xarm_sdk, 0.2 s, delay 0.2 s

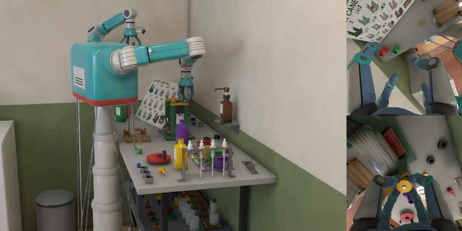R 439 -114 219, 0 0 -100, -7 -100 0, 22, tips 0 -17 123, 18 0 123, 0 18 123, -18 0 123. L 310 348 479, -1 0 -100, -1 -100 0, 38, tips 0 25 123, 63 0 123, 0 -27 123, -63 0 123. Base. Camera -792 -2230 646, 47 86 -21, 88 -48 0
right.set_servo_cartesian([438.9, -113.6, 218.9, -179.9, 0.1, -3.8])
right.set_gripper_position(150)
right.move_thumb(0.0, -17.5, 123.0)
right.move_index(17.6, 0.0, 122.8)
right.move_middle(0.0, 18.1, 123.3)
right.move_ring(-18.4, 0.0, 123.0)
left.set_servo_cartesian([309.9, 348.2, 478.8, 180.0, 0.5, -0.6])
left.set_gripper_position(257)
left.move_thumb(0.0, 25.0, 123.1)
left.move_index(62.8, 0.0, 123.5)
left.move_middle(0.0, -26.5, 123.0)
left.move_ring(-63.2, 0.0, 122.8)
base.move(0.0, 0.0, 0.0)

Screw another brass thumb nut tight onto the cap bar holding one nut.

right.set_servo_cartesian([438.4, -113.9, 219.1, -179.9, 0.1, -3.1])
right.set_gripper_position(204)
right.move_thumb(0.0, -22.5, 123.5)
right.move_index(22.5, 0.0, 123.4)
right.move_middle(0.0, 23.0, 123.7)
right.move_ring(-23.3, 0.0, 123.5)
left.set_servo_cartesian([310.0, 347.9, 478.9, 180.0, 0.4, -0.6])
left.set_gripper_position(255)
left.move_index(63.5, 0.0, 122.8)
left.move_middle(0.0, -27.1, 123.1)
left.move_ring(-63.5, 0.0, 123.0)
